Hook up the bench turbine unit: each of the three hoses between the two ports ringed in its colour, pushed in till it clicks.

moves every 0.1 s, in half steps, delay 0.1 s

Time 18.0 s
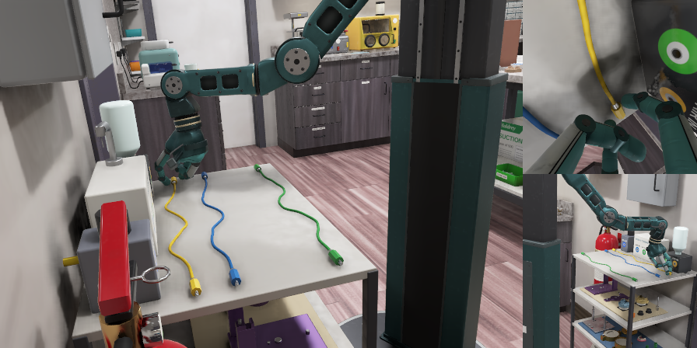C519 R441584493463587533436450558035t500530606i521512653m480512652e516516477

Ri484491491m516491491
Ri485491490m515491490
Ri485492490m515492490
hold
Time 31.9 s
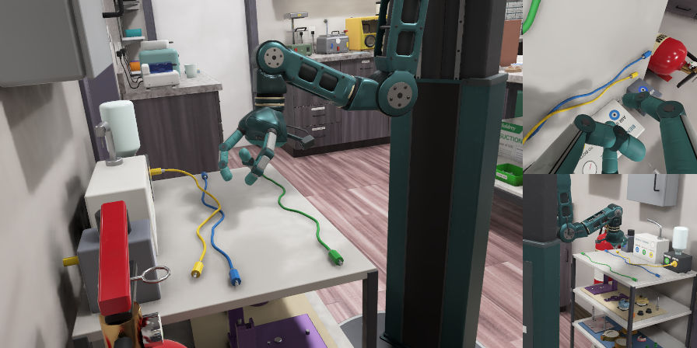C519 R485565431463567435467425442040t500529607i524514653m476514652e562536470

R498506394506472496500
R490510398510474496500
R481514405514474495500
R467518423520478493500
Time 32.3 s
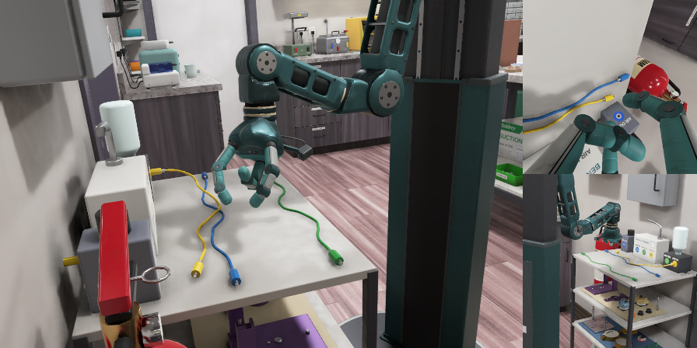C519 R486567409478571433479429432040t500529606i524514653m476514652e552533462

R454524442524484493500
R443528462524490495500
R439530476522494497500
R443528484518496499500
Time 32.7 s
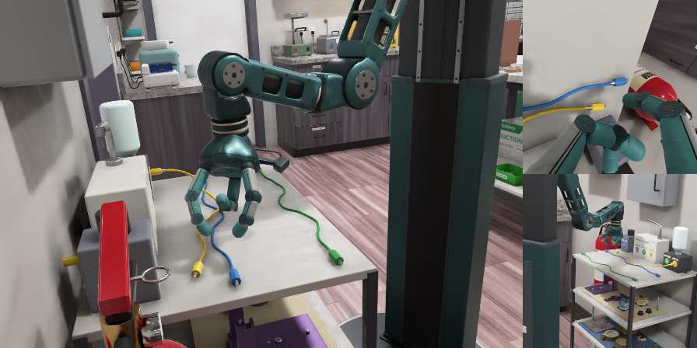C519 R477572396490581443486442420040t500529607i524514653m476514652e536525449

R454524488512496498500
R472516495
R488506500502500500500
hold
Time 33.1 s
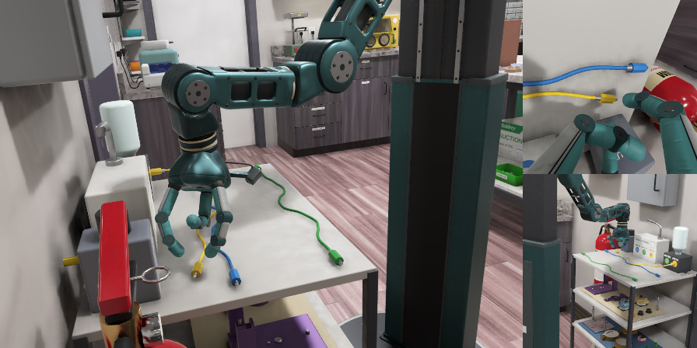C519 R468577393493586450488450414040t500529606i524514653m476514652e525517442

hold
R504514502
R504528502
R506534504
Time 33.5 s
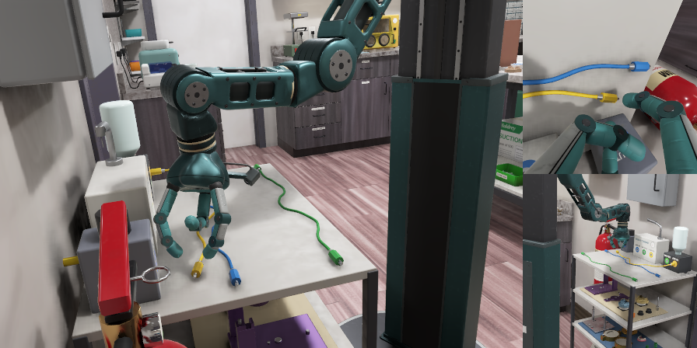C519 R467578393492587450487450414040t500529606i524514653m476514652e525517442

R504530504
R502520502
hold
hold
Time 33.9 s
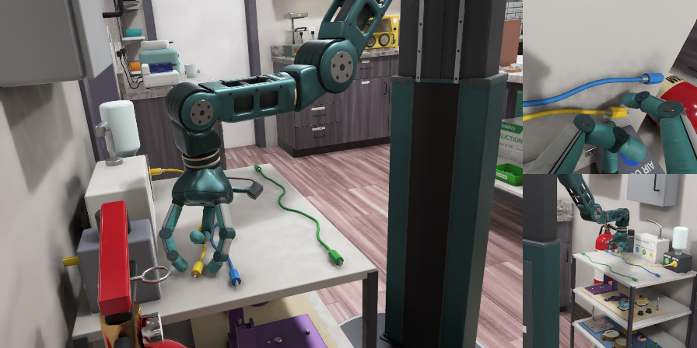C519 R468584394493587450487450414040t500529606i524514653m476514652e525517443

hold
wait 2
R500498500
hold
hold
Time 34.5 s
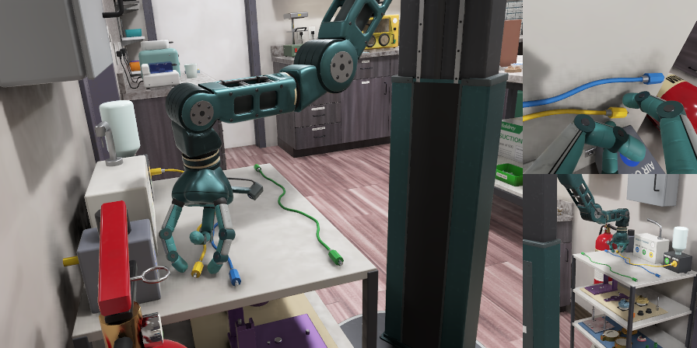C519 R468584394493587451487450414040t500529606i524514653m476514652e525517442

R500500500500498500500
hold
hold
Ri491495500m509495501
Ri487492496m512493497
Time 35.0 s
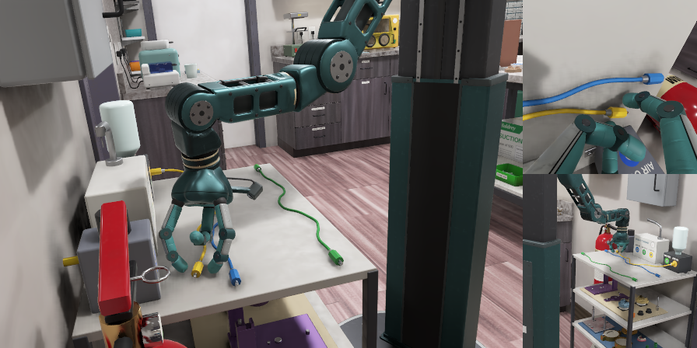C519 R468584394493587450488450414040t500529606i524514653m476514652e525517442

Ri484491492m516491492
Ri484491491m516491491
Ri485491490m515491490
Ri485491490m515491490
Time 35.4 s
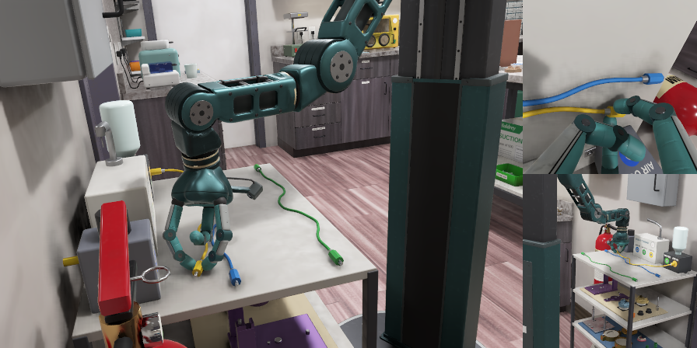C519 R468584394493587450488450414022t500529607i512507649m487507649e525517442

hold
hold
Rt500500498
Rt500500497
hold
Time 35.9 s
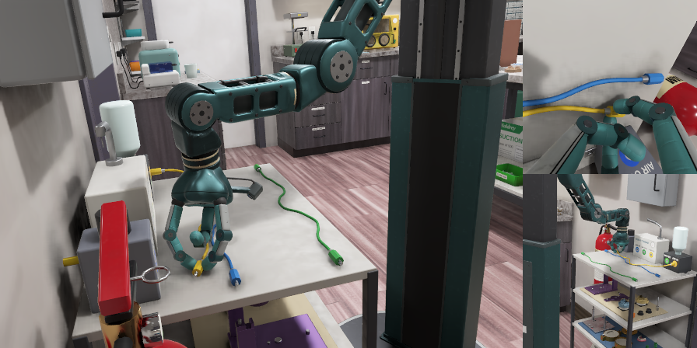C519 R468584394493587450488450414022t500529606i512507649m488507648e525517442

hold
R506482506498502500500
R511464514494506502500
R519454527486512503500
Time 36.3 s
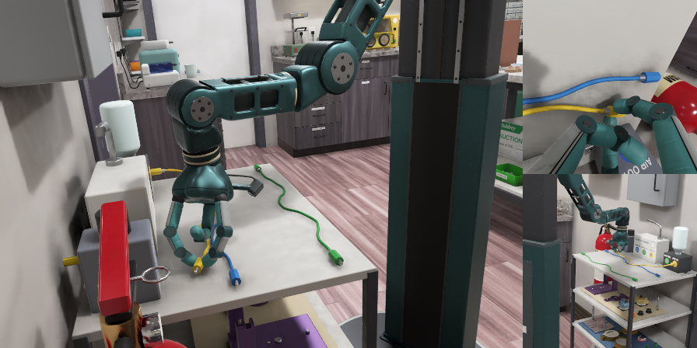C519 R469582395492586450487449415022t500529603i512507649m488507648e526518443

R527452539478516507500
R536446555472524509500
R546438568466530511500
R551440576464534513500
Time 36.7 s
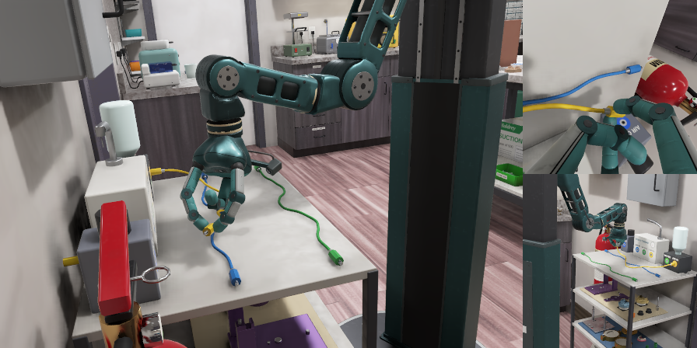C519 R474570403480576438479435427022t500529604i512507649m488507648e538527454

R555446582468538513500
R559454586474544511500
R559462590480548511500
R551472592486552509500
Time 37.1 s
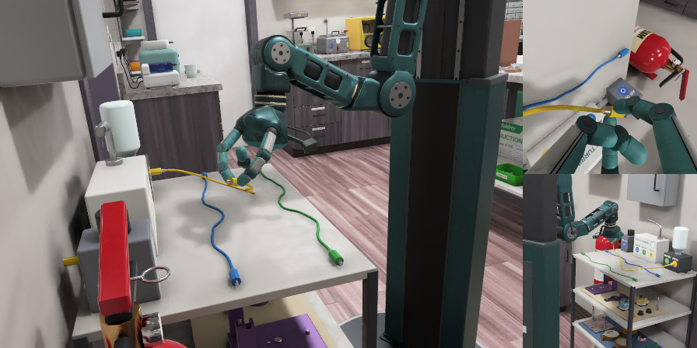C519 R485559421455559433468419450022t500529603i512507649m488507648e561535468

R539482593490554508500
R511498588494556504500
R483514581498554498500
R454530564504548490500
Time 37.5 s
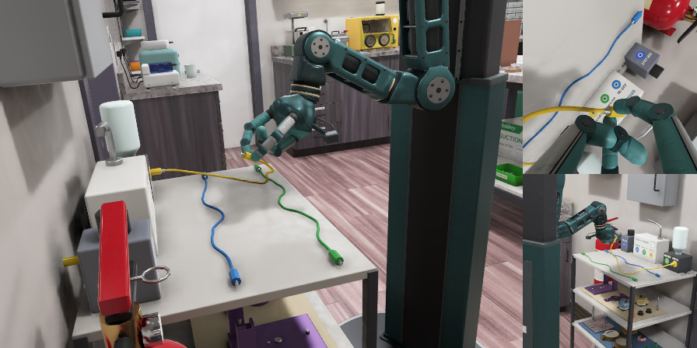C519 R490556441429553453456415471022t500529603i512507649m488507648e583535474

R432542544509538482500
R425544521511526476500
R428540505511516474500
R432538496509510476500
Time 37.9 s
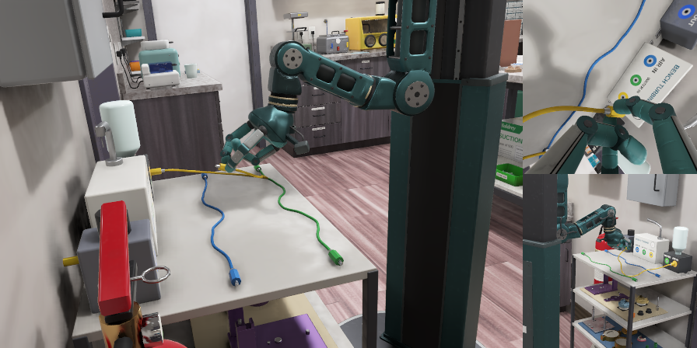C519 R477565449428564475439424479022t500529604i512507649m488507648e572536471

R434540490509508476500
R434540488509506476500
R434540486507504476500
R442534488507502474500
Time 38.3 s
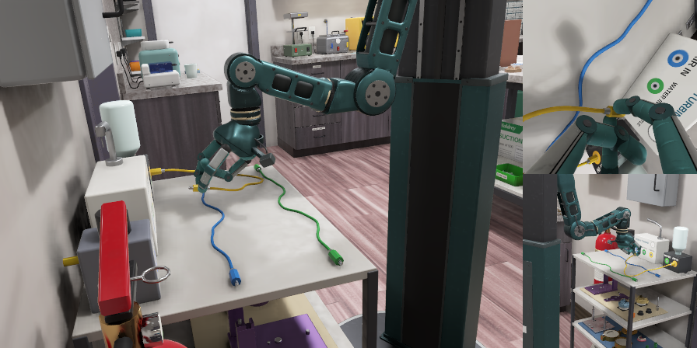C519 R463574447439577483426436478022t500529603i512507649m488507648e551534467

R456526490507502474500
R476514495505502484500
R492504498
hold
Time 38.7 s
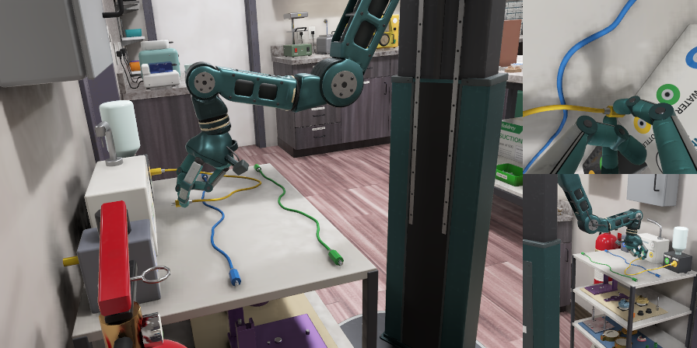C519 R455579446450586487417449477022t500529604i512507649m488507648e534527463

R502498500500500500500
hold
R492496500500500502500
R480486501498500506500
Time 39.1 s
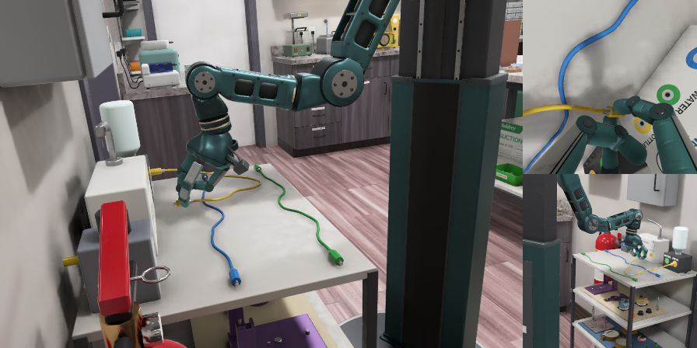C519 R455579446450586487417449477022t500529603i512507649m488507648e534527463

R472480503498500506500
R470482503
R474488501
R476494497500502498500
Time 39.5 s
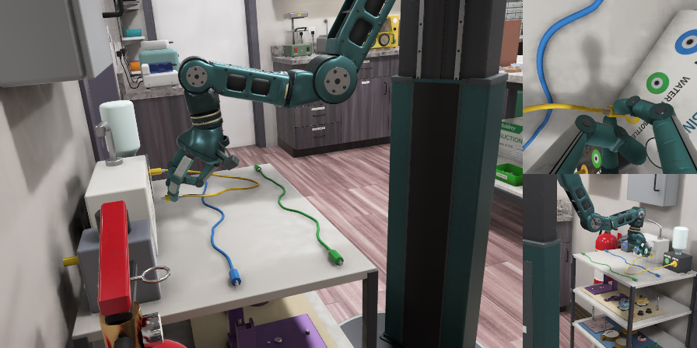C519 R450575446448584486419446478022t500529603i512507649m488507648e530526463

R480498495500502496500
R482498493502500496500
R484498495
R484498495500500498500
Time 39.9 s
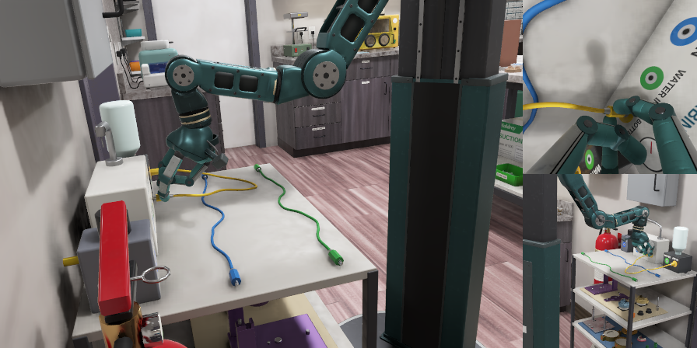C519 R446575445450586487417448478022t500529604i512507649m488507648e525522462

R480496495500500498500
R476496493
R478498493t500500501
R482498495t500500502
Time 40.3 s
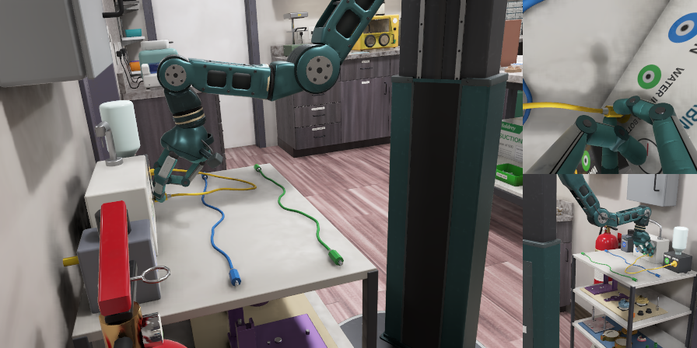C519 R444575445452587487416450478022t500529604i512507649m488507648e521520461

Rt500500502
Rt500500502
hold
Rt500500498
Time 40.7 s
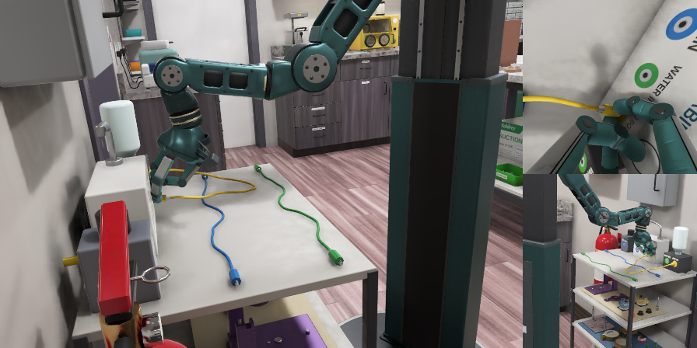C519 R443575444452587487416450478022t500529606i512507649m488507648e520519461

R498498500
hold
R498500500500500500500
hold
hold
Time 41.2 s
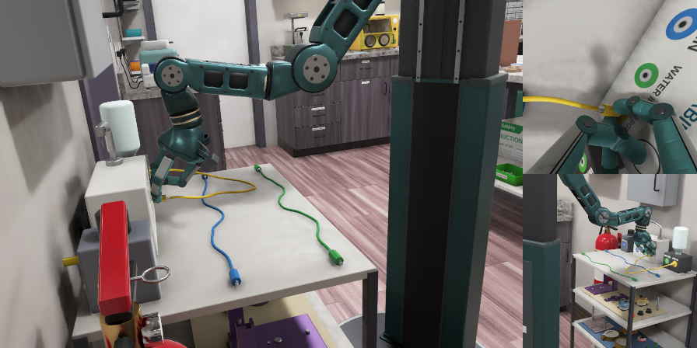C519 R443575444452587487416450478022t500529604i512507649m488507648e520519461

Rt500500502i499499498m501500498
Ri507504498m493504498
Rt500500502
Ri507504498m493504498
Rt500500498i508505499m492505499
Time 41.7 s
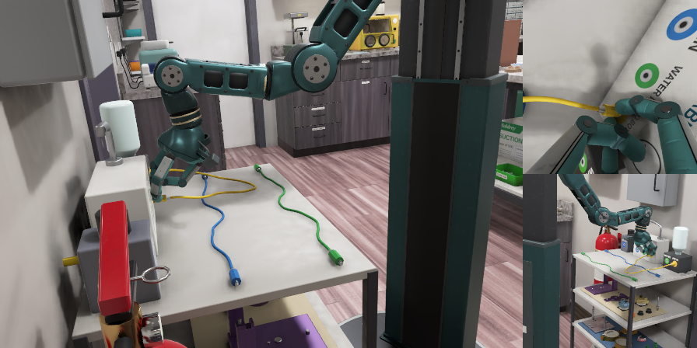C519 R443575444452587487416450478027t500529606i515509646m484509645e520519461

Ri510506501m490506501
Ri514508504m486508504
hold
Ri501500504m502499503
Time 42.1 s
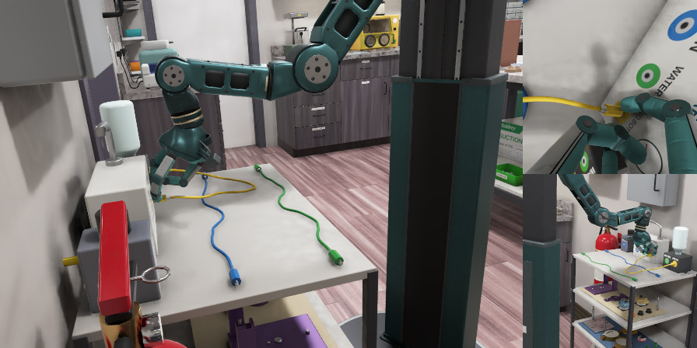C519 R443575445452587487416450477040t500529604i522513646m474515646e521519461

Rt500500501i497498503m507496502
Rt500500502i493496502m507496502
Ri494497502m508495501
Rt500500502i497498501m507496500
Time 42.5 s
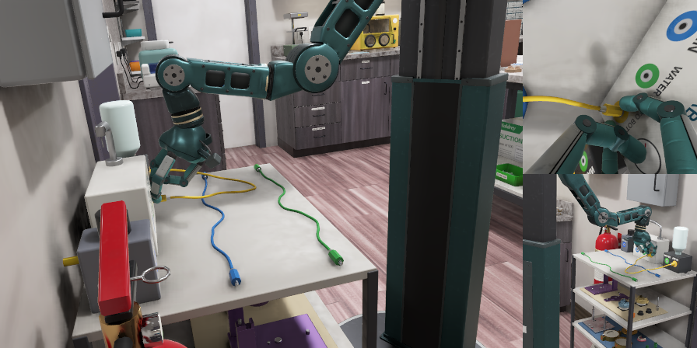C519 R443575445451586487417450477033t500529605i519511649m480512649e521519461

R500500498i502501499m503498498
R506500500
R512500502i507504498m493504499
R514500505i507504500m494504502
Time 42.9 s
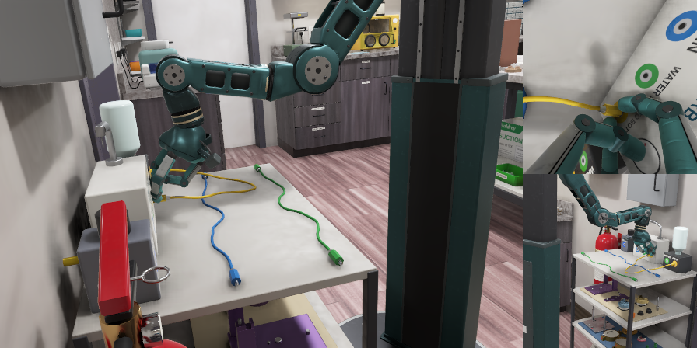C519 R443575444451586487417450478030t500530607i519511648m484509647e521520461

R510500502i503501503m496503504
Ri498499503
Ri496498503m501500503
Ri498499502
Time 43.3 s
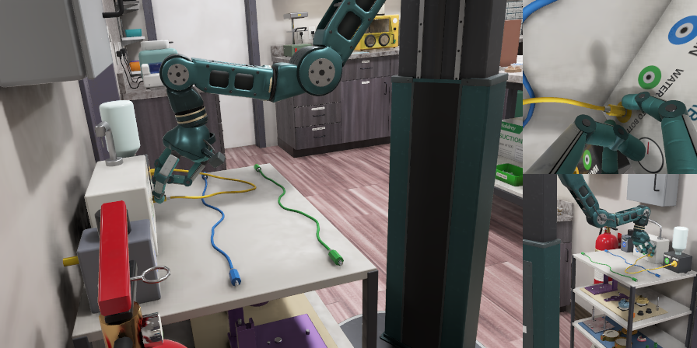C519 R445574445451586487417450478037t500529607i522513651m479512651e523521462

hold
Ri500500501
R500500502
hold
hold
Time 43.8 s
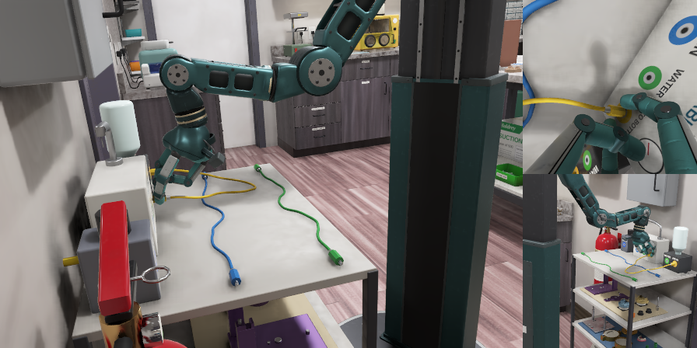C519 R445575445452587487416450478035t500529607i521512653m480512652e523521462

hold
R506504500500500502500
R514506503
R518506505
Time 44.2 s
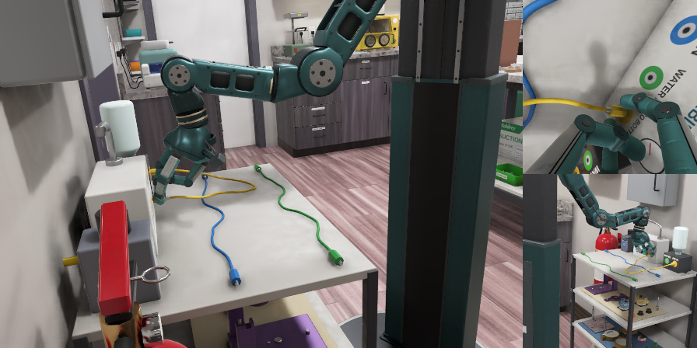C519 R446575445451586487417449478035t500530607i521512653m480512652e523521462

R516504505500500498500
hold
R502502500
hold
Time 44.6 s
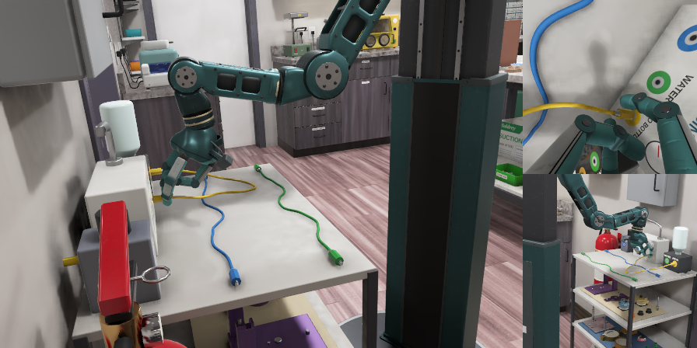C519 R448576446452587487416450478035t500529607i521512653m480512652e526523462

hold
Ri491495500m508496501
Ri484491493m516491492
Ri484491492m516491492
Ri485491491m515491491
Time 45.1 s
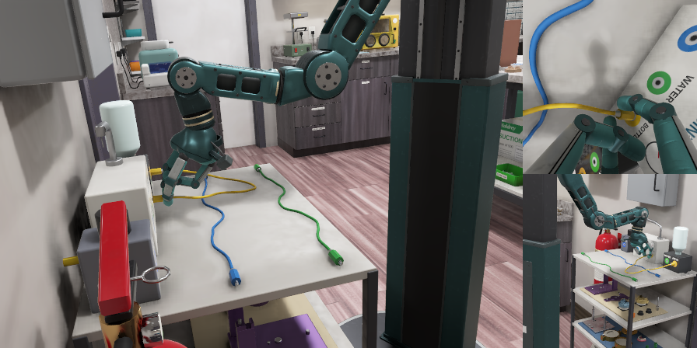C519 R448576446452587487416450478025t500530607i514508652m486508652e526523462

Ri485491490m515492490
hold
Ri486492490m514492490
hold
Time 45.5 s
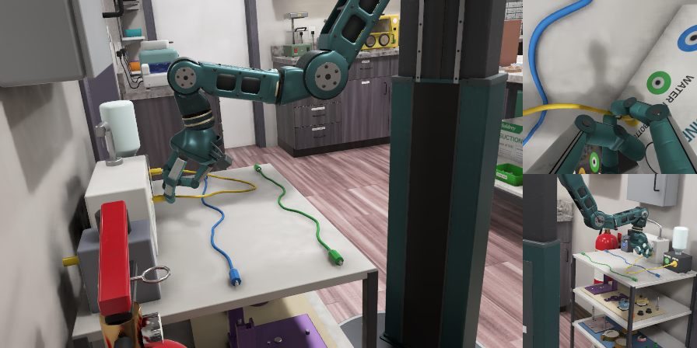C519 R448576446452587487416450478017t500529607i509505648m491505648e526523462

Rt500500497
hold
hold
R496502500500498500500
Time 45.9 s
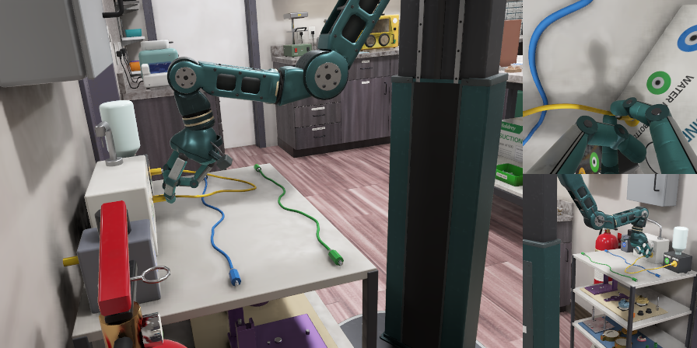C519 R448576446452587487416450478017t500529605i509505648m491505648e526523462

R492502498
R488500498
R484500495
R480500495t500500502
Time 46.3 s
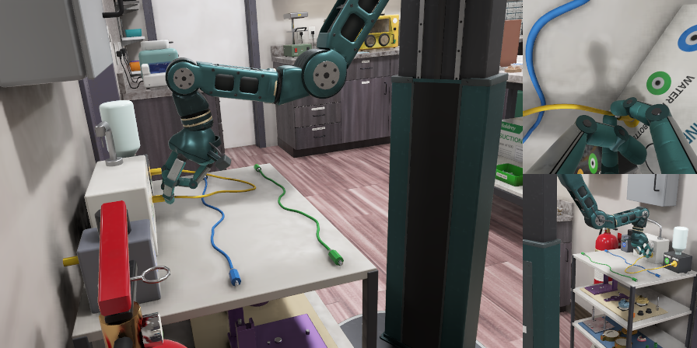C519 R448577446452587487416450477017t500529604i509505648m491505648e525522462

R478498493t500500503
R478498493t500500502
Rt500500498
hold
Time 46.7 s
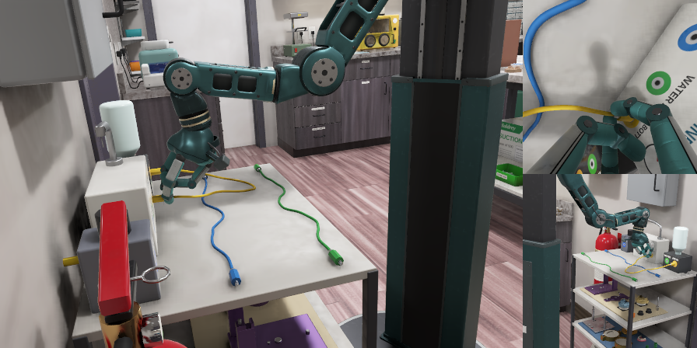C519 R447577446453587487416451477017t500529607i509505647m491505647e523521462

hold
R486498495
R494500498
R502500500
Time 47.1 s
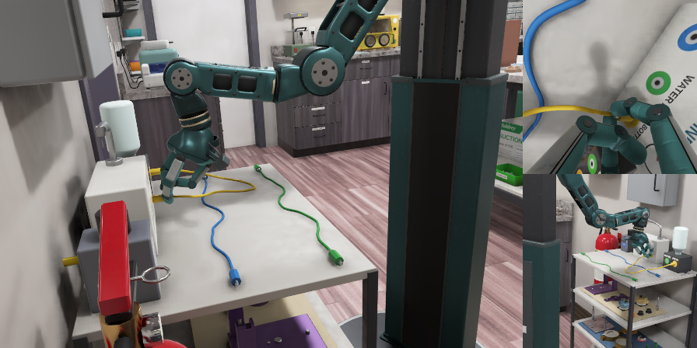C519 R447576446453587487416451477017t500529604i509505647m491505647e524521462

R506502502
R506502502
Rt500500503
hold
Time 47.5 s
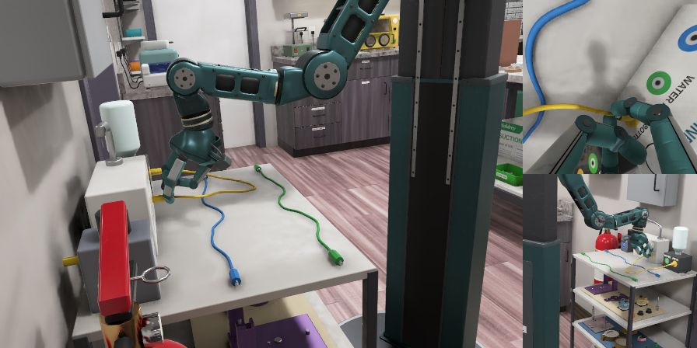C519 R448577446452586487417450477017t500529604i509505648m491505647e526523462

Rt500500499
Ri502501498m498501498
Ri507504499m493504499
R504500500i507504499m493504499
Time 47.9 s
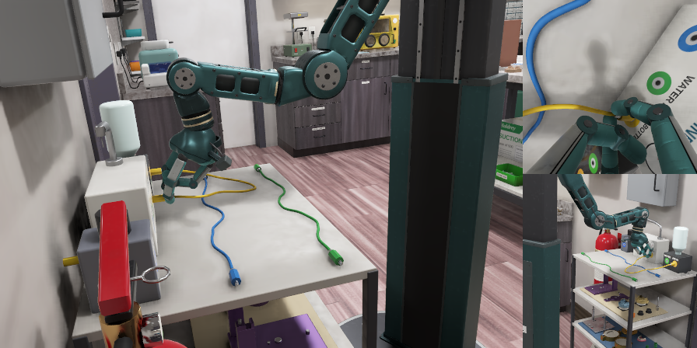C519 R448577446452587487417450477019t500529604i510506647m489506647e526523462

Rt500500501i507504499m493504499
Ri511507502m489507502
Rt500500502i509505505m491505505
Rt500500502i505503504m496503504
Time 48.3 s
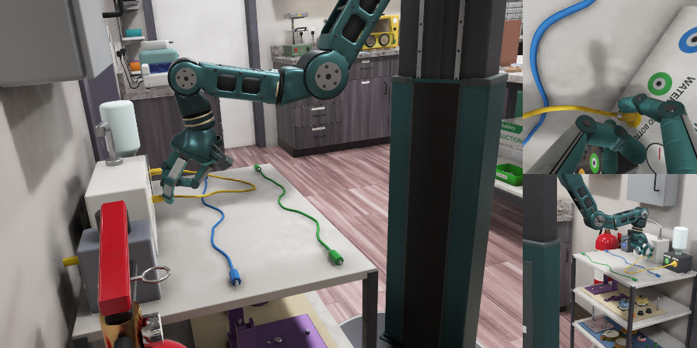C519 R448577446452587487417450477035t500529605i520512647m479512647e526523462

Ri502501504m499501504
Ri500500502
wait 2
R508486504498502510500
R520474511495506520500
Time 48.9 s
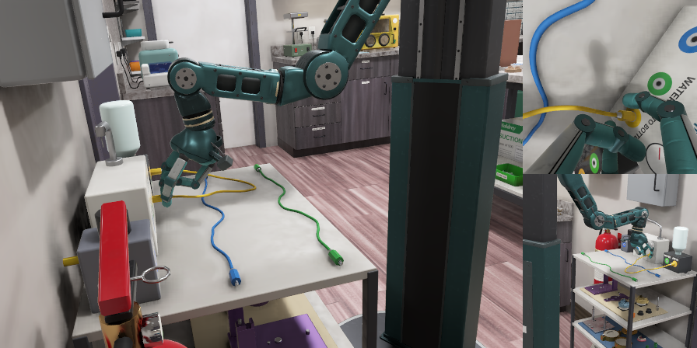C519 R448577446452587487417450477040t500530606i524514652m476514652e526523462

R539470533497524526500
R548472554499542528500
R554482568501556526500
R553492574499562522500
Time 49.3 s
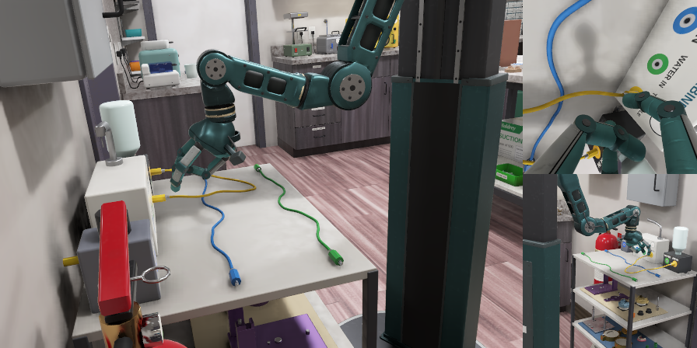C519 R454571452436577494424436491040t500530606i524514652m476514652e541530466

R553498578499564516500
R553500580502566512500
R557500582502566508500
R559502582500566504500
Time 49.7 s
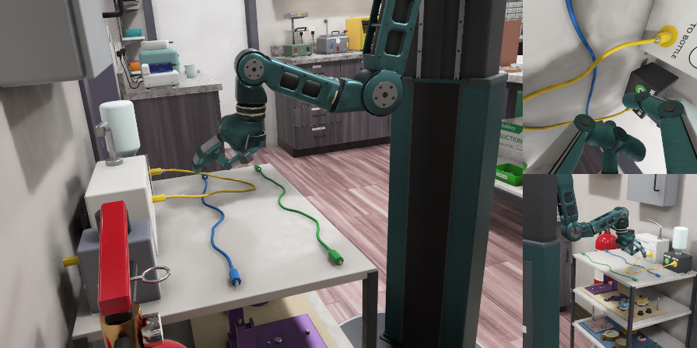C519 R466569470432568526436427524040t500530606i524514652m476514652e557535469

R559502584498566498500
R559504586496564496500
R559508586494560494500
R557512584492556494500
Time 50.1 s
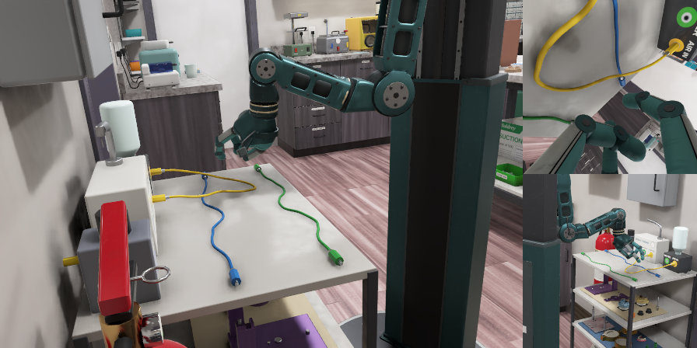C519 R479569488451569553454427551040t500530606i524514652m476514652e562536471

R549520574488554494500
R538528559484548491500
R519528537482532491500
R503524514482518493500
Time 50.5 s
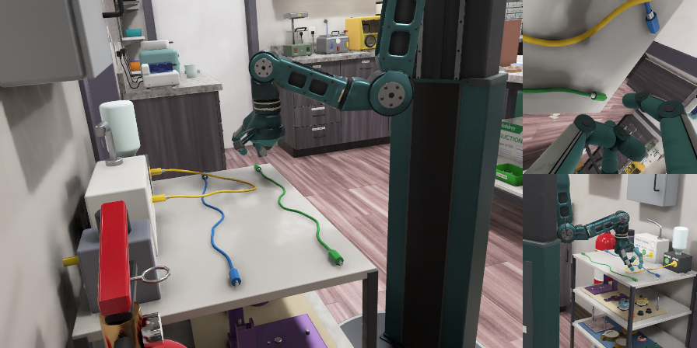C519 R490574504477576561475435571040t500529606i524514652m476514652e562535473

R496514502490508496500
R498506500496502498500
hold
hold
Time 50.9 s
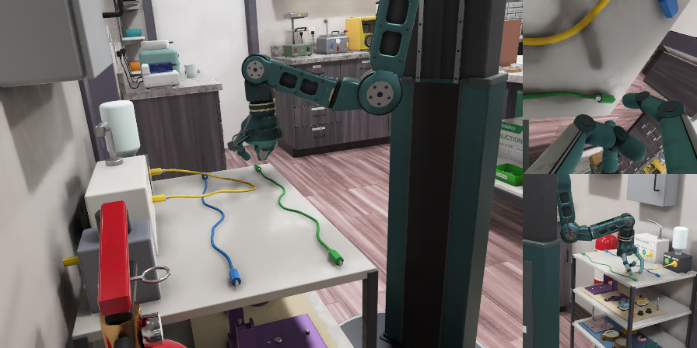C519 R490577506485581556479442578040t500530606i524514652m476514652e558535474

R500512498496500500500
R500526498492500498500
R500532500488500498500
R500528500486500497500
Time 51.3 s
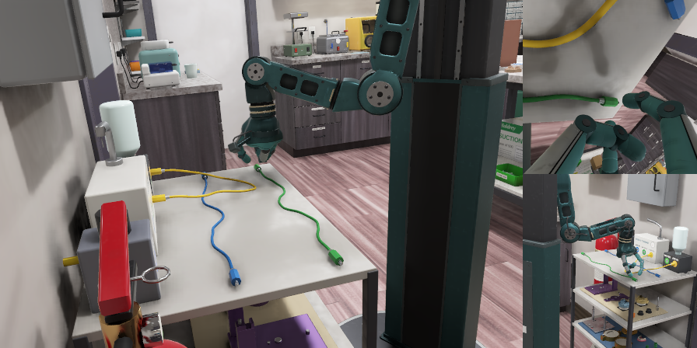C519 R491580506486583554478444580040t500529606i524514652m476514652e558535474

R500516500
hold
hold
hold
R500502500
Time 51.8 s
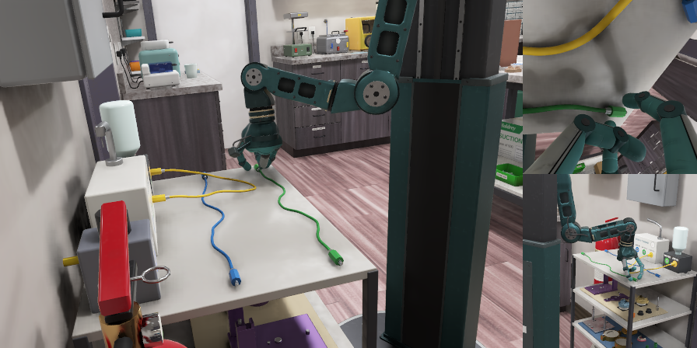C519 R490584506487586549478449583040t500530606i524514652m476514652e557535475

hold
R502502500
hold
hold
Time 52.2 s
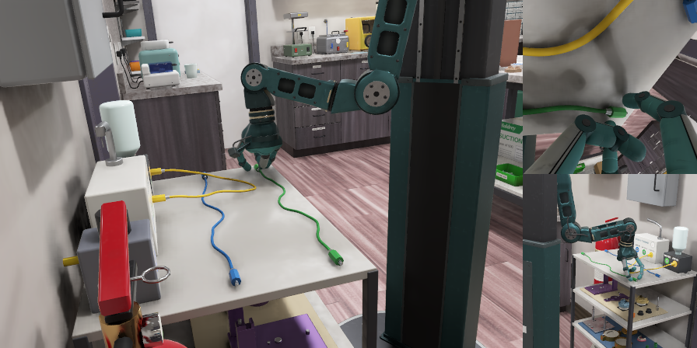C519 R491584506487586549478449583040t500530606i524514652m476514652e557535475

hold
Ri491495500m508495501
Ri487493496m514492495
Ri484491492m516491492
